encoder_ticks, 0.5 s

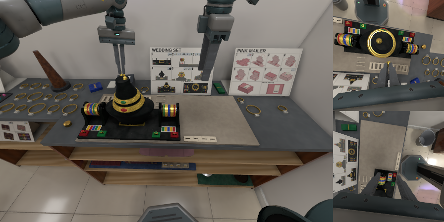R joints 141 34 -120 107 -51 83 157, 521 -183 333, 0 0 -100, -99 14 0, 60. L joints 113 18 -101 70 -72 102 58, 688 141 269, -5 14 -99, -14 98 15, 6. Torso joints 674. Base. Head -6 46. Camera 136 -9 550, 69 -8 -72, -11 -99 0
3647,2438,686,3260,1468,2989,3829,60,3330,2255,896,2844,1230,3206,2710,6,674,0,0,2048,1977,2569

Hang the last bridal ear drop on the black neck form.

3647,2438,686,3260,1468,2988,3830,60,3390,2241,861,2888,1251,3223,3019,6,674,0,0,2048,1978,2569
